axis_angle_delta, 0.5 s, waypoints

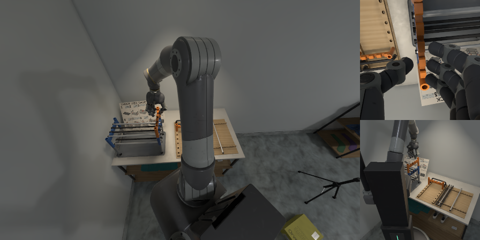R 578 -89 445, 6 6 -100, 63 77 8, 21, tips 0 -23 176, 30 21 178, 0 21 178, -30 21 179. Base. Head -35 50. Camera 3 113 1059, 52 -36 -77, -57 -82 0

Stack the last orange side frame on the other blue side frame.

position: -0.5 -5.7 -1.5; rotation: 0.00 0.02 -1.00 21.4; gripper: 2.0; thumb: 0.0 0.1 0.0; ring: 0.0 -0.1 0.0
base: 0.0 0.0 0.0
